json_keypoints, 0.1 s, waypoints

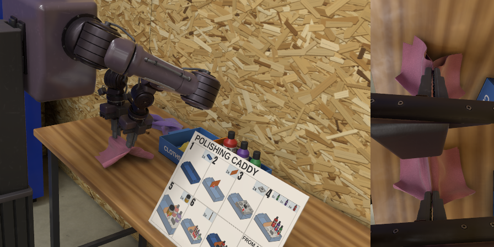R 338 29 87, -1 28 -96, 100 3 0, 2. L 333 119 87, 0 -7 -100, 100 3 0, 3. Base. Camera -494 -1306 846, 58 72 -39, 80 -60 8
{"right": {"points": [338.9, -4.4, 202.2, 326.4, 28.9, 87.0, 348.7, 29.6, 86.9]}, "left": {"points": [333.3, 128.5, 206.2, 344.7, 119.8, 86.5, 321.7, 119.1, 86.5]}, "base": [0.0, 0.0, 0.000]}

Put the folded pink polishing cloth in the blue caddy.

{"right": {"points": [338.6, -6.1, 210.5, 326.3, 29.1, 95.9, 348.8, 29.6, 95.8]}, "left": {"points": [333.5, 128.3, 214.9, 344.0, 120.2, 95.1, 322.7, 119.5, 95.2]}, "base": [-0.1, -0.1, 0.000]}
